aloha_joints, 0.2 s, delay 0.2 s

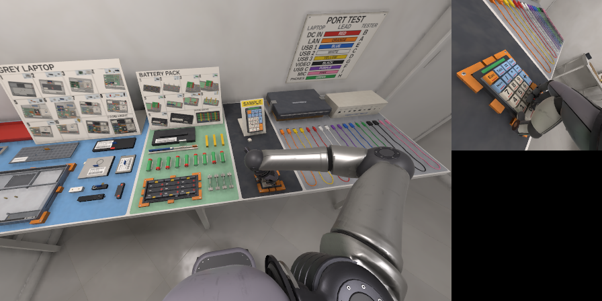R joints 98 55 59 121 -110 -94 161, 394 -216 25, 2 14 -99, -4 -99 -14, 13, tips 14 20 91, 15 55 89, 6 36 62, -8 34 55. Torso joints 750. Base. Head -8 52. Camera 121 -11 616, 61 -9 -79, -14 -99 0
[1.707, 0.965, 1.025, 2.104, -1.920, -1.632, 2.804, 0.16, 0.014, 0.020, 0.091, 0.015, 0.055, 0.089, 0.006, 0.036, 0.062, -0.008, 0.034, 0.055, 0.750, 0.000, 0.000, 0.000, -0.140, 0.909]

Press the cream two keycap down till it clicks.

[1.736, 0.884, 1.039, 2.107, -1.884, -1.778, 2.847, 0.21, 0.014, 0.020, 0.091, 0.012, 0.063, 0.096, 0.006, 0.036, 0.062, -0.008, 0.034, 0.054, 0.749, 0.000, 0.000, 0.000, -0.139, 0.908]
